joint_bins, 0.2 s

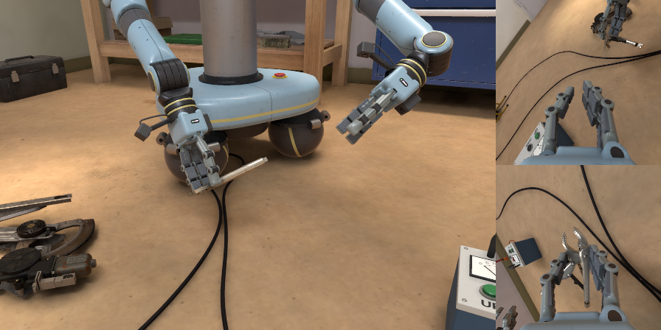R joints 1 9 87 16 -29 -105, 422 -292 156, 57 5 -82, -81 -15 -57, 38. L joints 53 -11 35 54 -69 32, 575 -79 268, -1 -86 -51, -77 33 -54, 16. Torso joints 41. Camera 1051 -584 502, -78 47 -41, 53 85 -2

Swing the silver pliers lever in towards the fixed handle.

142 114 113 162 141 67 2 133 125 116 128 135 124 17 128
